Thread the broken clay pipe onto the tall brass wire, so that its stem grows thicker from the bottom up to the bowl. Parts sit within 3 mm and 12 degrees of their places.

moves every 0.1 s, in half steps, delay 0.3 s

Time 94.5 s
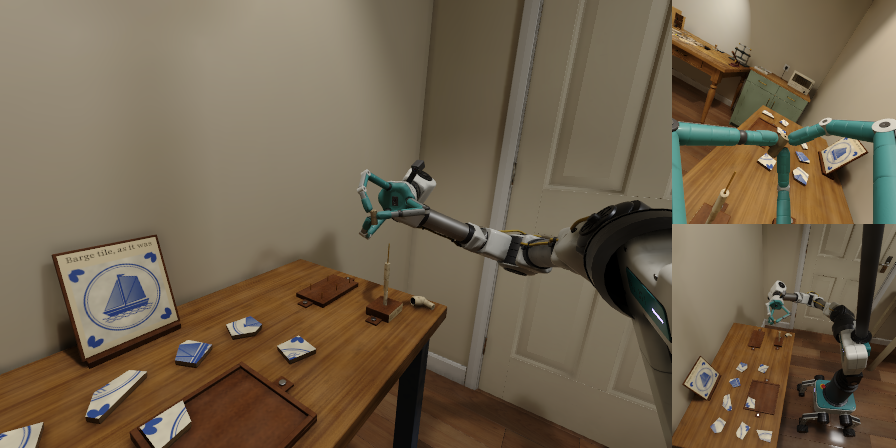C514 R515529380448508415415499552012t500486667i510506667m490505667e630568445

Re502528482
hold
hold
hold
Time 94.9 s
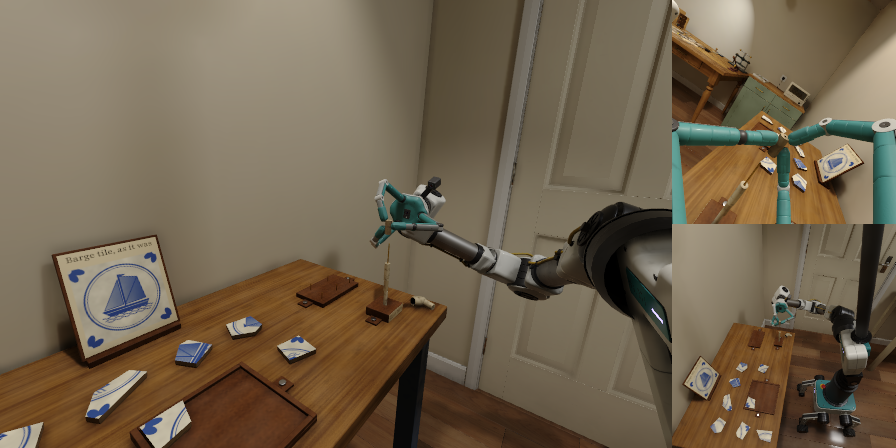C514 R521533380448501415415492552012t500486667i510506667m490505667e634581437

hold
R499500498
R501504496
R501508496
R500512494
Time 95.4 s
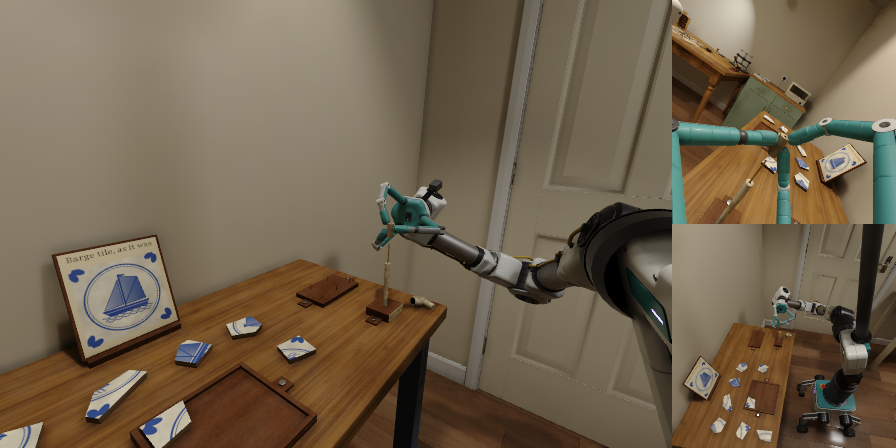C514 R522534380448501414415492551012t500486667i510506667m490505667e634582437

R499512496
R499512496
R499510498
R501508497e496516489
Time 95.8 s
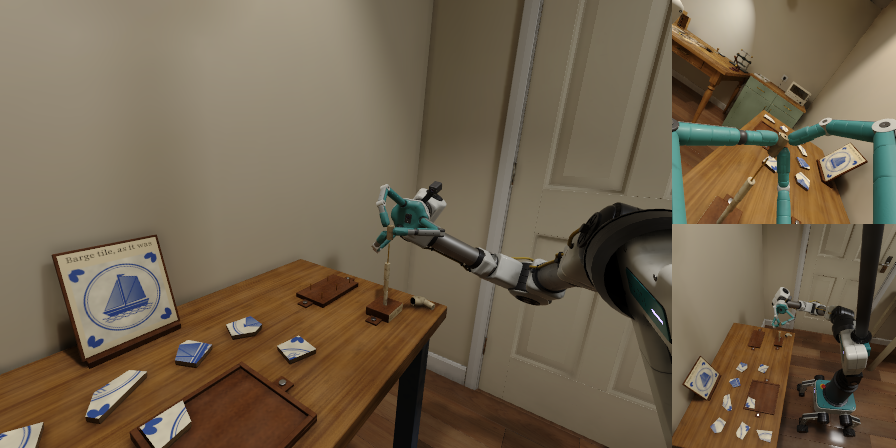C514 R522535379448501414415492551012t500486667i510506667m490505667e634583436

R501508497e493524485
R501508496i498497499m500498500e488528483
Rt500504498i499498499m500499500e491524486
hold
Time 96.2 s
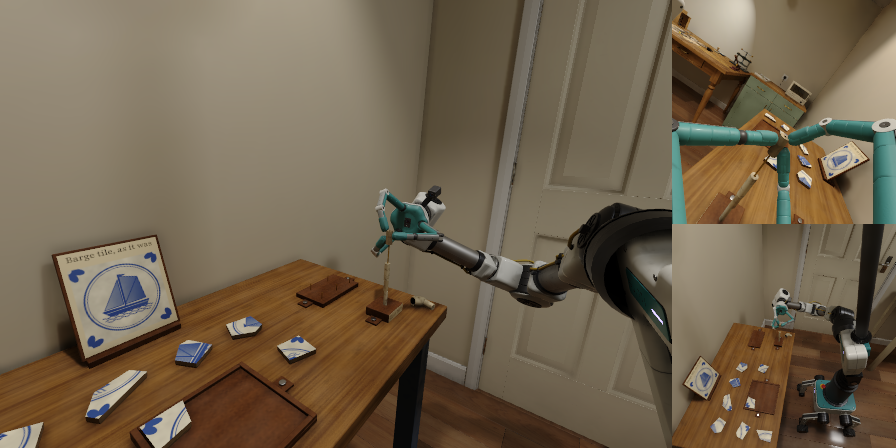C514 R522538379448501414415492551012t500486667i510506667m490505667e635584435

hold
hold
R501516497
R501532497
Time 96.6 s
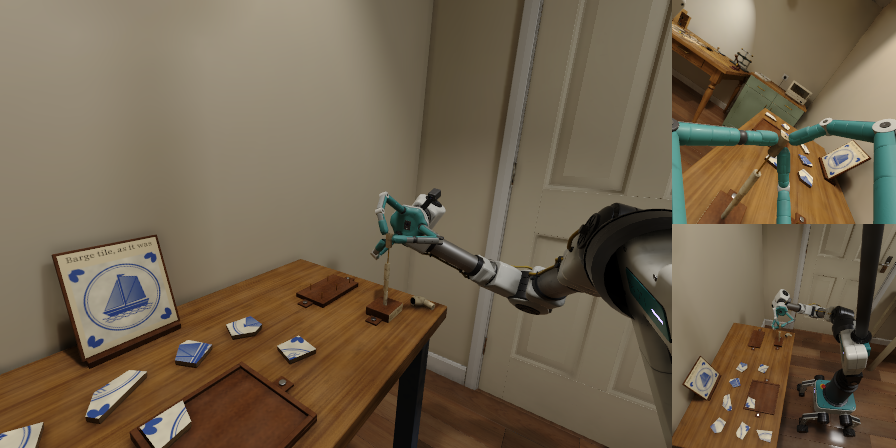C514 R522539379448501414415492552012t500486666i511506667m490506667e633588433

R501544497
R501544497t500503499i499498499
R501530497t500501500i500499500m500499500
Rt500499500i501500500m499500500
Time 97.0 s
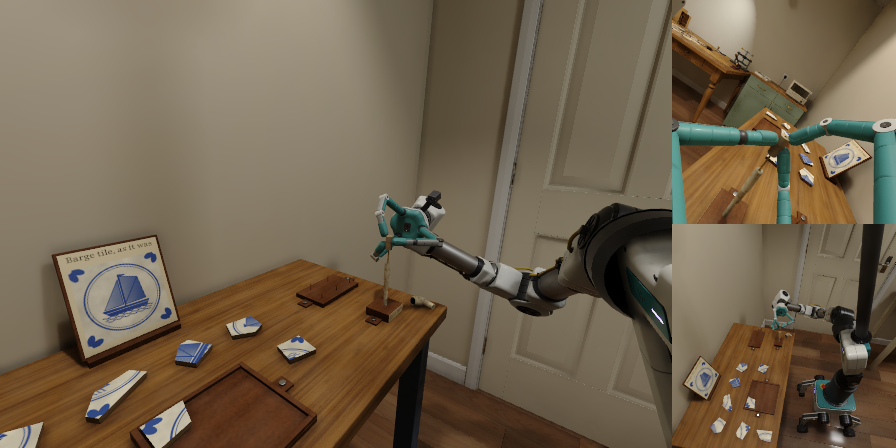C514 R522541379448501414415492552012t500486666i511506667m490506667e634589432

Ri501501500m499501500
Rt500498499i502501500m498501500
Rt500498500i502501500m497501500
Rt500497500i503501500m497501500
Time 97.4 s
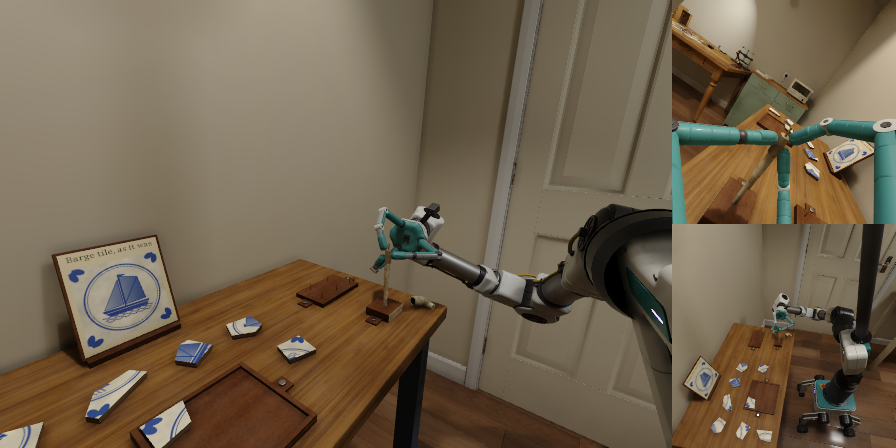C514 R522547379448501414415492551014t500485667i511507668m490506667e635592429

Rt500499500i503501500m496502500
Ri502501500
Rt500500501
Rm500501500
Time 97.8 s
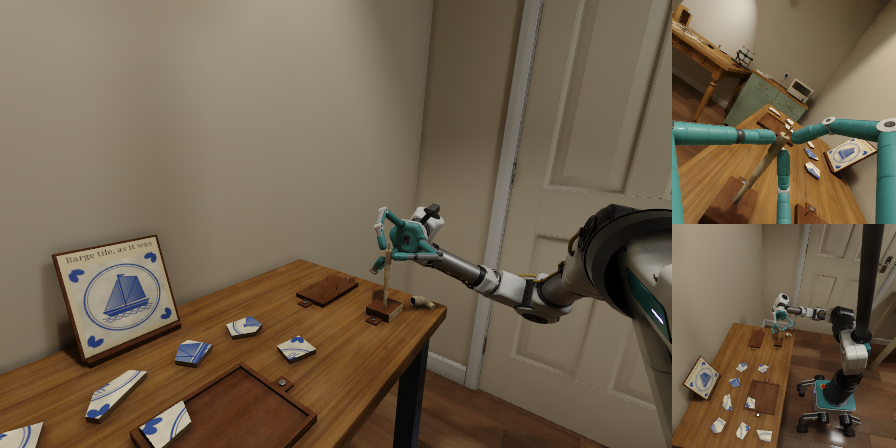C514 R522547379448501414415492551020t500482667i514508668m486507667e635592429

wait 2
R510494509e497508492
R518490523e496516489
R526488538e501512489
R530486545e509502495
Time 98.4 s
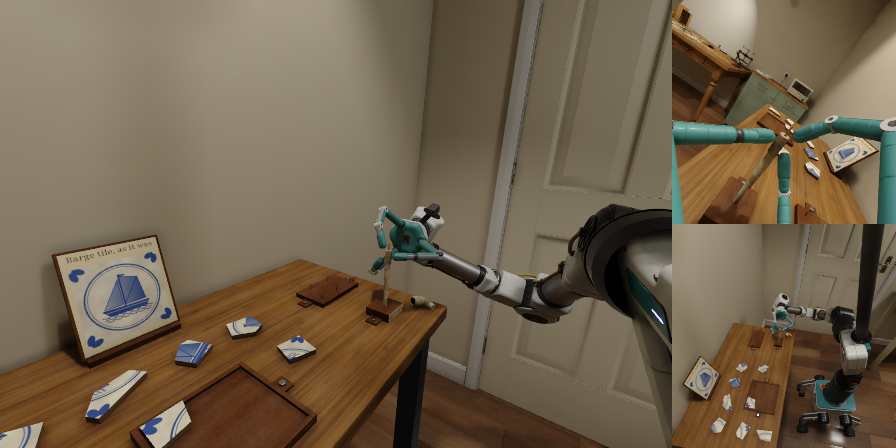C514 R522547379448501414415492551024t500482668i516509668m484509668e635592429

R529486543e513492502
R526486538e514490504
R517490524
hold
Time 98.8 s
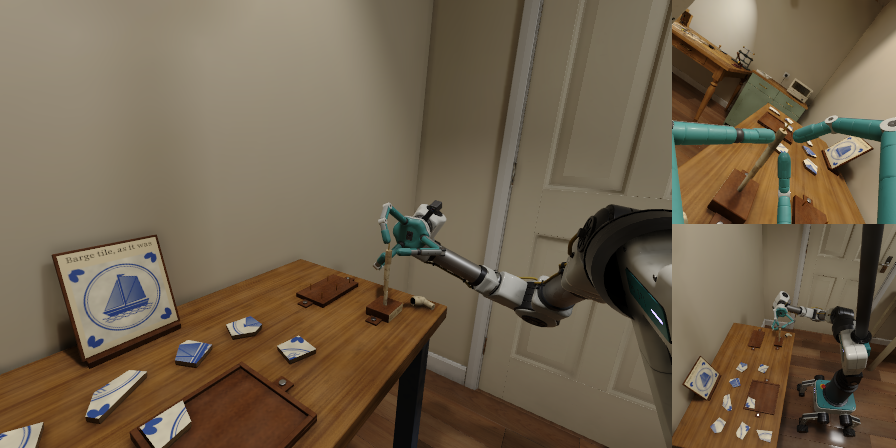C514 R525546384448501415415492552024t500482668i516509668m484509668e636593428

hold
hold
hold
R510492509499502485500
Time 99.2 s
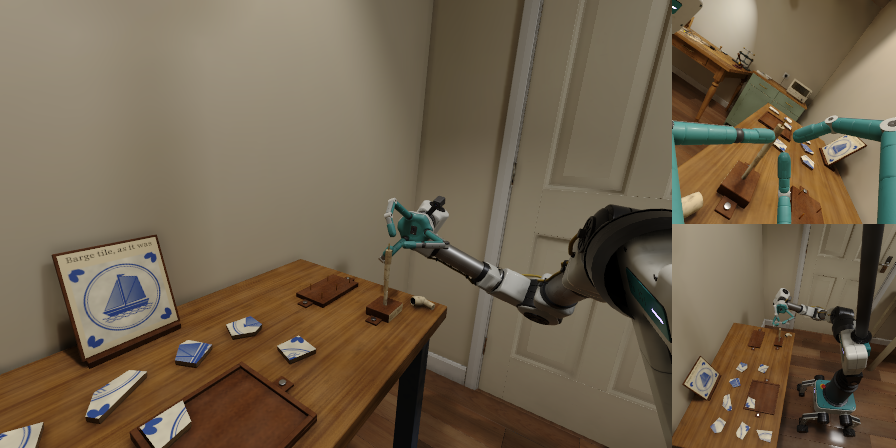C514 R528544390448501415415492552024t500482668i516509668m484509668e638592428

R520486521499504466500
R535480535498508444500
R546476543498512427500
R555472545498518418500
R559470543496524415500
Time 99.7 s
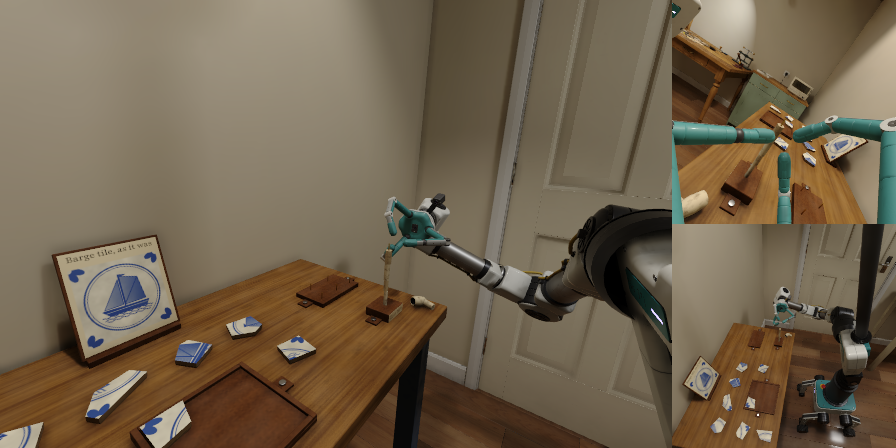C514 R529544391448504415415498552024t500482668i516509668m484509668e639589430

R562472538497528417500
R558474535496530421500
R549478528499528435500
R539482521498522452500
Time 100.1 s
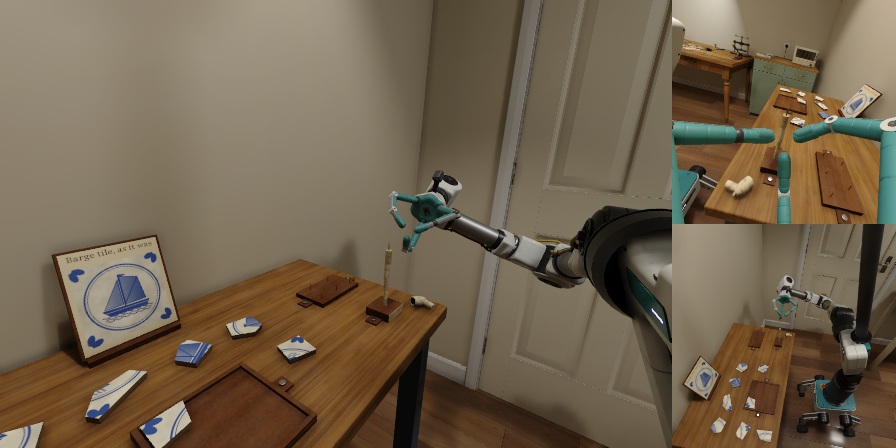C514 R537542399447525419426533559024t500482668i516509668m484509668e651568438

R523488511500514470500
hold
hold
hold
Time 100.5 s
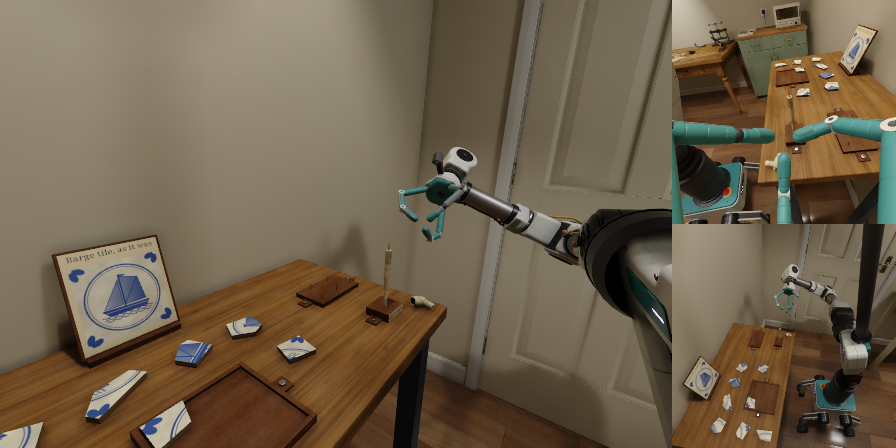C514 R546540405448545427454558568024t500482668i516509668m484509668e657554440

R501498497
hold
Rt500497504i503501504m497501504
Rt500480519i516509519m484509519
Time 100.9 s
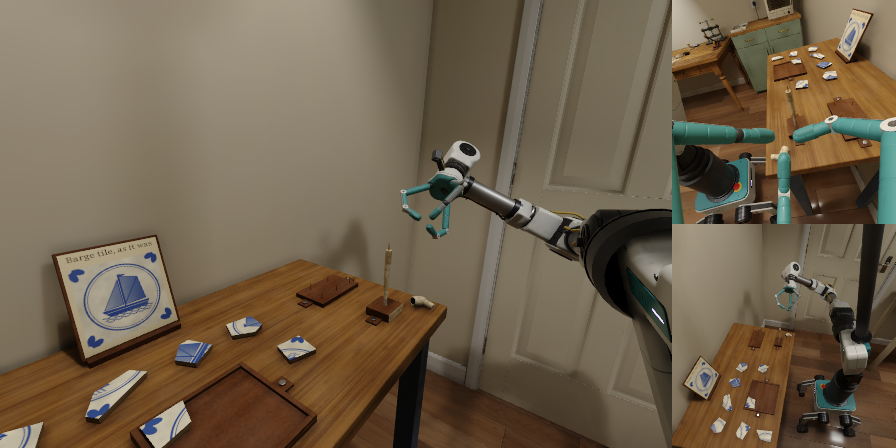C514 R547539406449548429460560569024t500482668i516509668m484509668e657552440

Rt500452530i540523530m460523530
Rt500438523i549529524m451528524
Rt500452509i540523510m460523510
Ri526515501m474515501
Rt500491499
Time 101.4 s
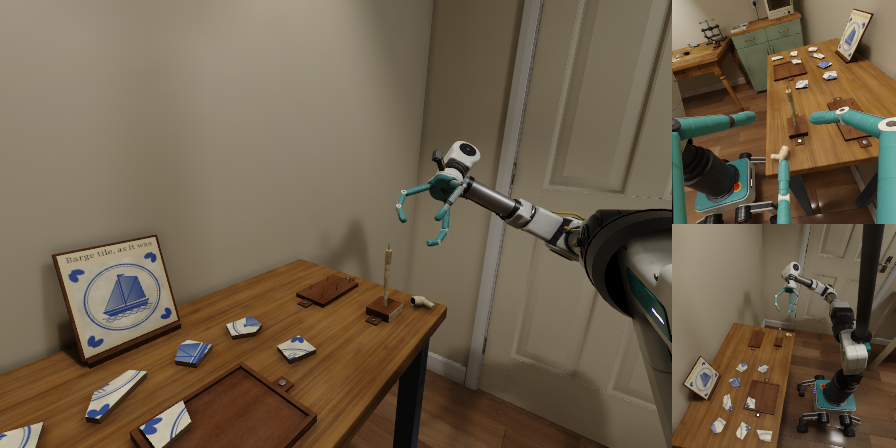C514 R547539406449548429460560569100t500441696i548528696m452528696e658552440

Ri505503499
Rt500498500
R501498496500504494500t500507500i495497500m505497500
R499500492499510484500t500513500i490494500m510494500
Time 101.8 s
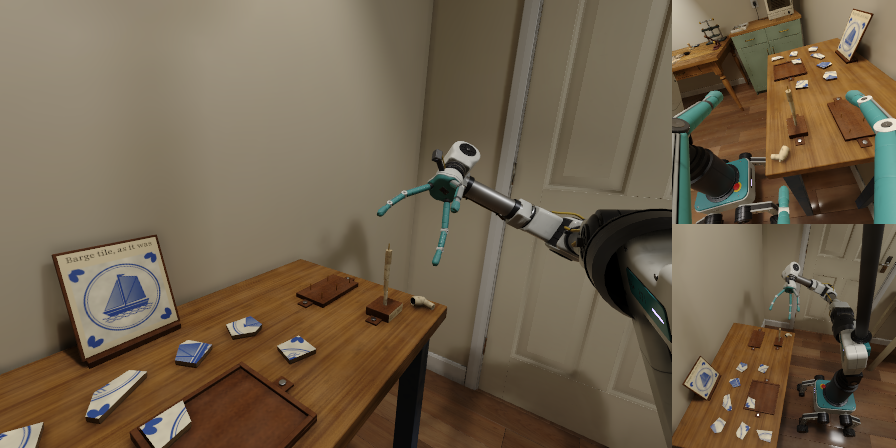C514 R547539406449548429460560569175t500404699i583548700m416548700e658552440

R500502487500518470500t500512500i490494500m509495500
R498504482500526458500t500511500i491495499m509495499
R499504479500534451500t500512500i491495500m509495500
R499506477501540447500t500512500i490494500m509495500
R499506477501542447500t500512500i490494500m510494500
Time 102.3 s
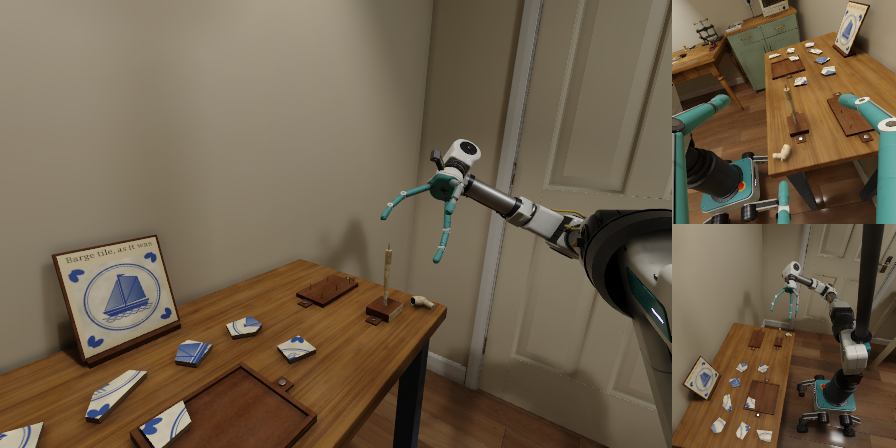C514 R547540406450551430467563570156t500416700i573542700m426543700e658550441

R496506476503544446500t500512500i490494500m510495500
R496506476504548450500t500512500i490494500m510495500
R496506476505550452500t500512500i490494500m510494500
R496508476504552454500t500512500i490494500m510494500
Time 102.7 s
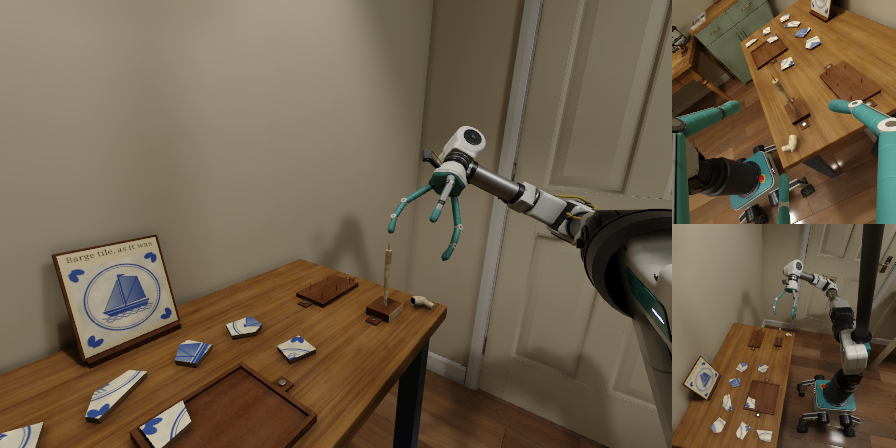C514 R547542403453565440501568573126t500432700i561535700m438536700e658540442

R496508476504552456500t500512500i490494500m510494500
R496508476507554458500t500512500i490494500m510494500
R497508478507556459500t500512500i489494500m510494500
R497508478509558463500t500512500i489494500m510494500
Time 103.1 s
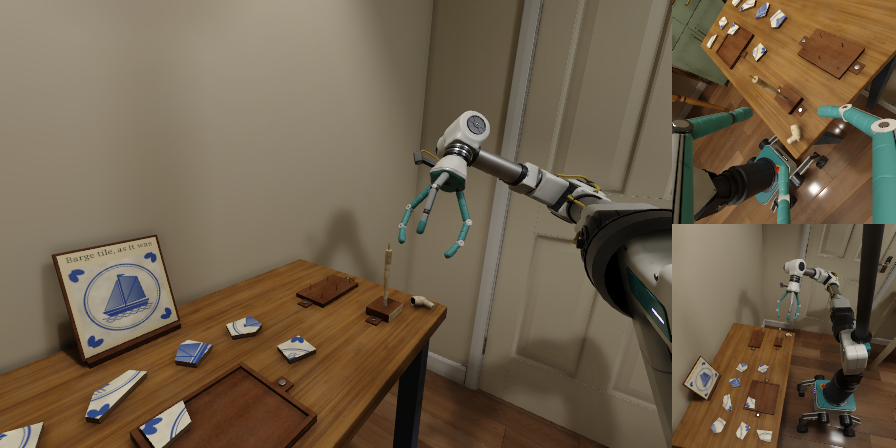C514 R547545401459578453538561569095t500449700i547527700m452528700e656526443

R497510478509560465500t500505500i489494500m510494500e472408486
R497510478512560466500t500505500i496498500m510494500e469404483
R495510479513560470500i495497500m505497500
R495512479514562472500t500502500i498499500
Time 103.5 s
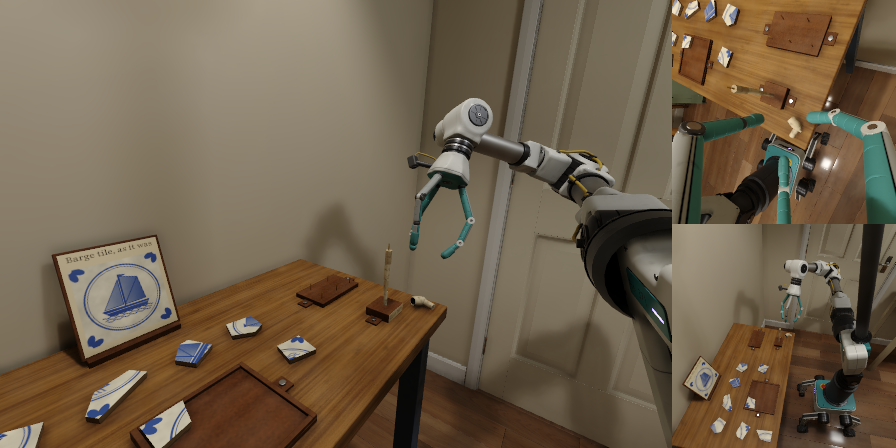C514 R546547399466588468570546554063t500466700i534519700m465521700e653510442

R495512479514562474500t500506498i491495498m507496498
R492524477513552481500t500501500i499499500m502499500
R490542476509534489500t500499500
R490558476t500497501i503502501
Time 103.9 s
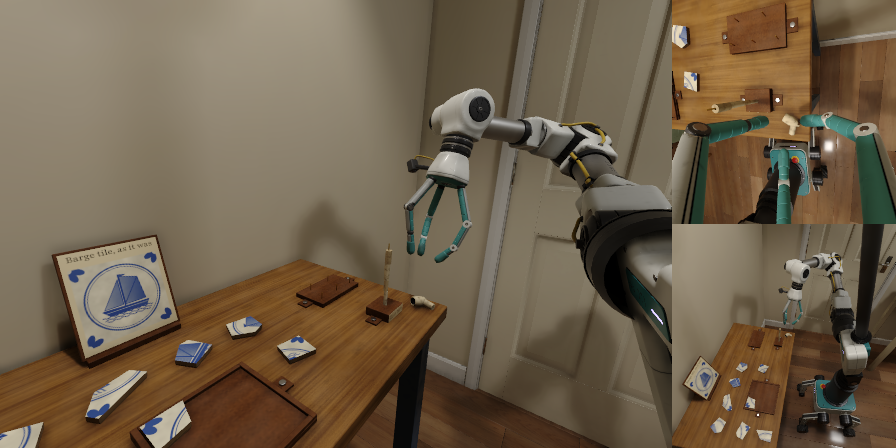C514 R546550397475595484591529529048t500470700i526515700m473516700e647492439

R489560480
R491546486
R495528491
hold
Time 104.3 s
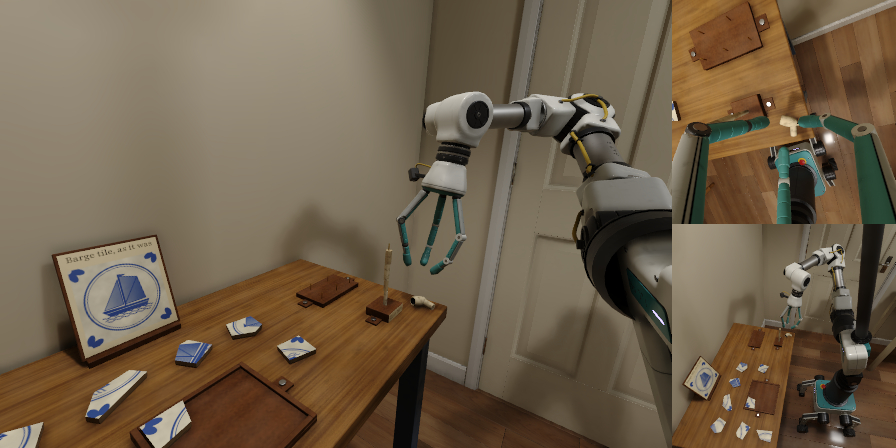C514 R545556394481598495598520508045t500471699i525514700m475514700e640479434

R501502496
hold
hold
R501512496503498495500
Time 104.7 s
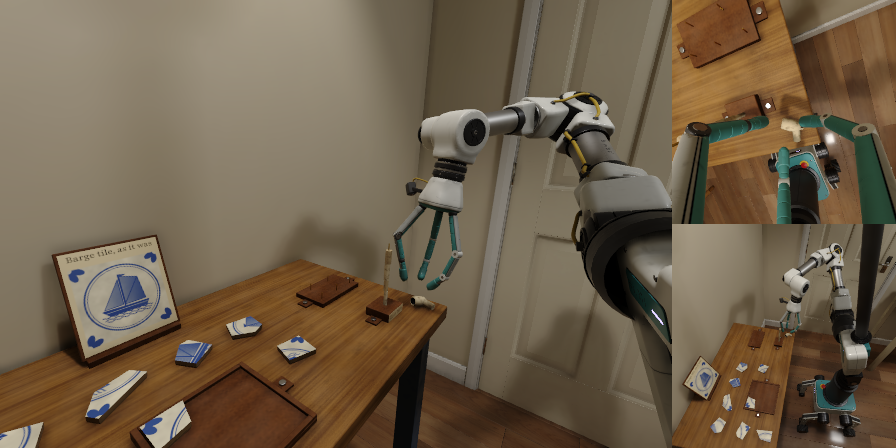C514 R544562393481598495598520508045t500471700i525515700m475514700e638478434

R498528494506498492500
R498542494
R498546494
R501544496
R501540497
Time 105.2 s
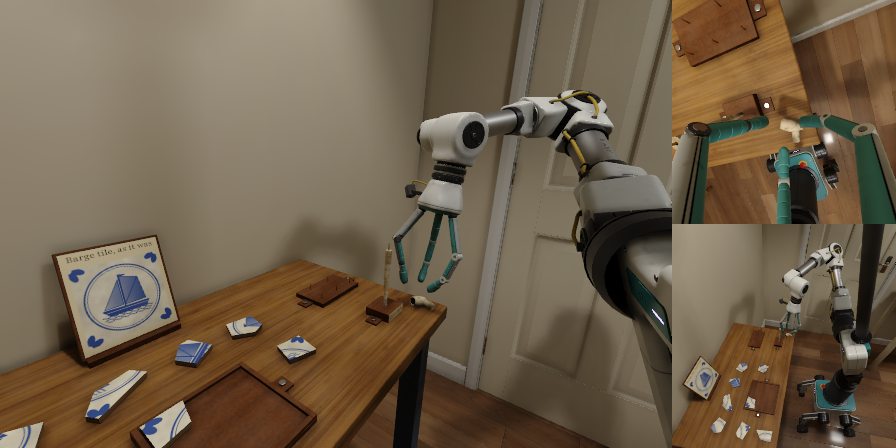C514 R544564392482598495598518508045t500471700i525515700m475514700e635477434

R501526497
hold
hold
Rt500503500i497498500m503498500
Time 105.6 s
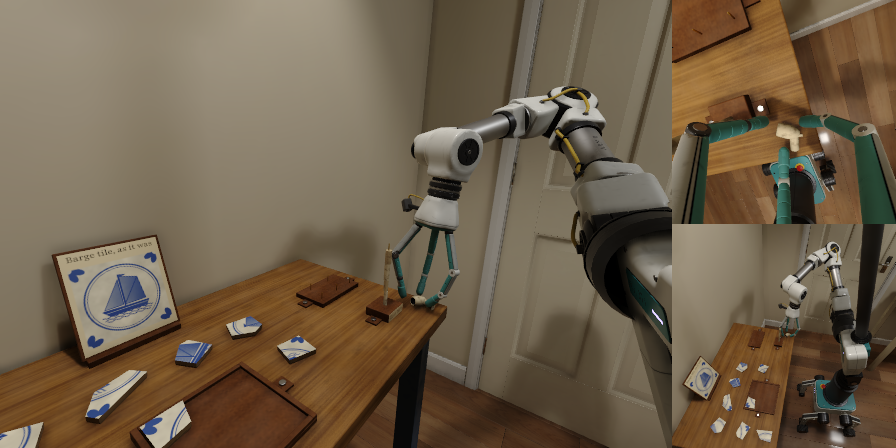C514 R544572392484599497598516509045t500471700i525515700m475514700e631476434

Rt500509500i493496500m505497500
Rt500505500i496497500m505497500
Rt500505500i496497500m505497500
Ri498499499m502499499
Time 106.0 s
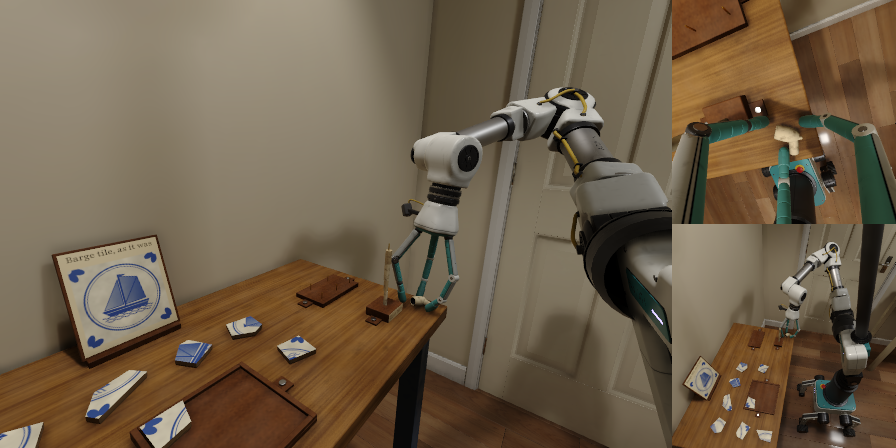C514 R544573392484599497598516509044t500471700i525514700m476514700e631476434

Rt500507499i492496498m507496498
Rt500501500i499500500m501499500
Rt500504499i495497499m505497499
Rt500507497i491495497m510494497
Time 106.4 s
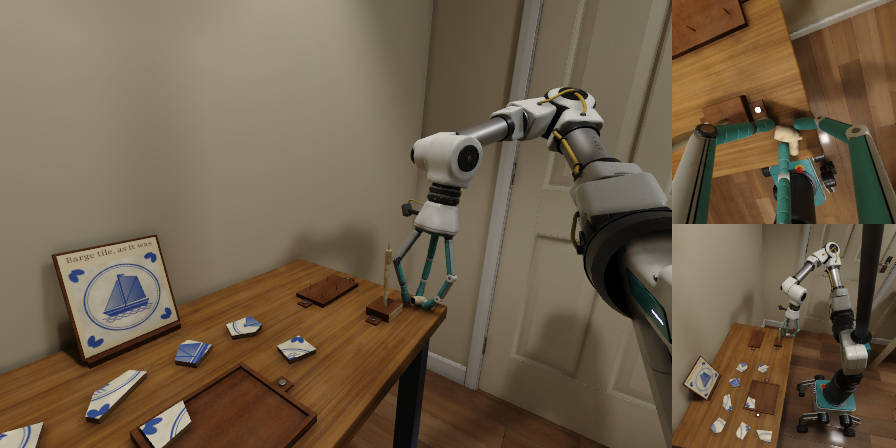C514 R544573392484599497598516509029t500479700i519510699m482510699e631476434

Rt500508497i489494496m511494496
Rm511494496
Ri489495497m512494496
hold
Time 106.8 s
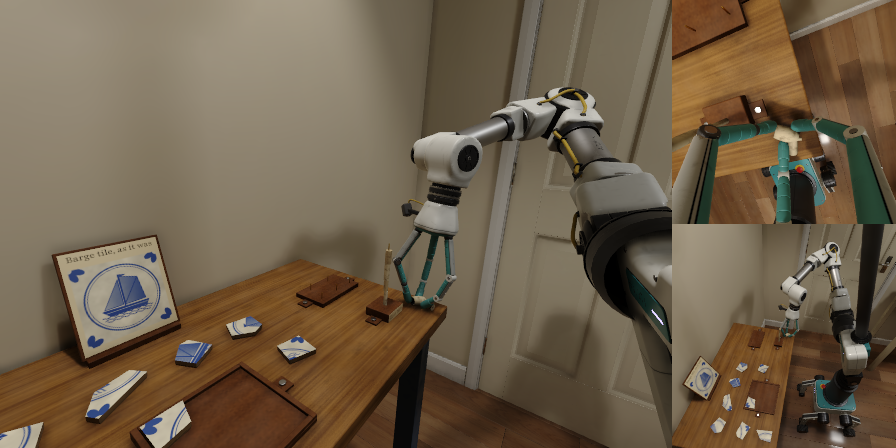C514 R544573392484599497598516509020t500484698i515508698m485508699e631476434

Rt500506499
Rt500506498i489495496
hold
hold
